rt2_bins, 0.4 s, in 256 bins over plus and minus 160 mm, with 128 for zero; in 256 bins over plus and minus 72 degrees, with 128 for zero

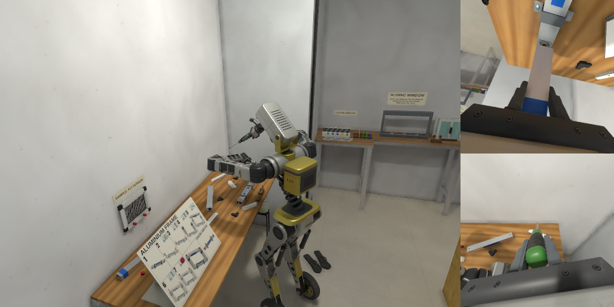R 552 -112 361, 67 47 -57, 64 -75 14, 28. L 466 -94 150, 36 -61 -70, 86 51 0, 39. Base. Camera -946 1119 1061, 74 -54 -39, -61 -79 -6

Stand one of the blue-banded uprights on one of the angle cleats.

0 128 128 128 128 128 128 255 127 129 117 128 128 128 189 128 128 128
